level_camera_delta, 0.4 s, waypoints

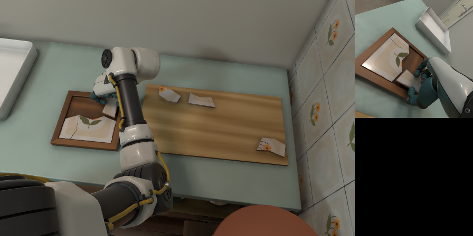R -166 744 501, 1 100 7, -99 0 13, 16, tips 17 25 107, 18 67 108, 6 45 63, -10 43 56, -22 42 51. Base. Camera 779, 4 85 52, 100 -4 0

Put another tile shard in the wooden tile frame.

R500502501500500500485t501507497i502491496r501500500l501499501 B501500500
